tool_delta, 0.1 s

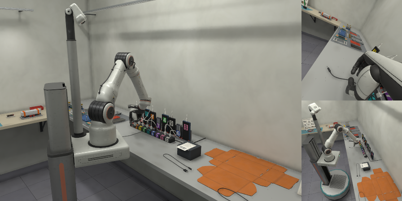R -154 668 1863, -17 99 1, -36 -7 93, 3, tips 24 49 154, 25 85 156, 9 62 105, -14 57 94, -30 55 84. Base. Camera 1538, 0 24 97, 100 1 0

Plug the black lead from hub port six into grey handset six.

R524504526496505522499t500501501i500499501m500500500r500500500l500501499 B500500500
